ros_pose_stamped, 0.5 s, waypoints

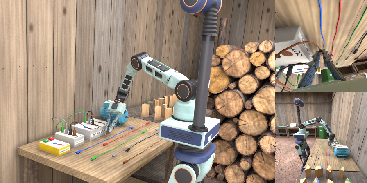R 560 -74 54, -6 58 -81, -99 -14 -3, 13. Base. Camera -438 1335 646, 49 -85 -19, -86 -51 6
pose: {position: {x: 0.5597, y: -0.0737, z: 0.0538}, orientation: {x: -0.721, y: 0.621, z: 0.225, w: 0.212}}
gripper: {position: 0.0128}
base: {forward: 0.0000, left: 0.0000, turn_left: 0.000}

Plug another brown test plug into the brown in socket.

pose: {position: {x: 0.5508, y: -0.0721, z: 0.0947}, orientation: {x: -0.872, y: 0.476, z: 0.098, w: 0.064}}
gripper: {position: 0.0070}
base: {forward: 0.0001, left: 0.0001, turn_left: 0.000}
